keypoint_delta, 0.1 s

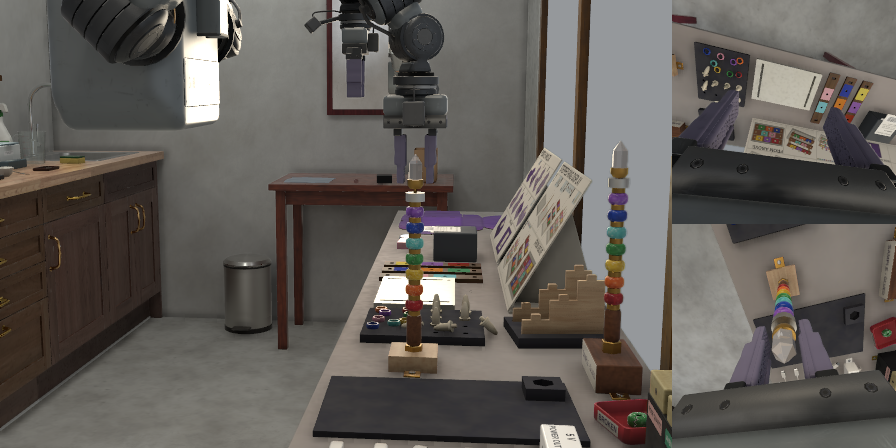R 123 135 1349, 0 100 0, 99 0 -17, 33. L 40 8 1782, 0 100 0, 9 0 100, 94. Base. Camera 1242, 0 15 99, 100 0 0

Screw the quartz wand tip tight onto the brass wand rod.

R500500500501500477498500525 L500500500 B500500500
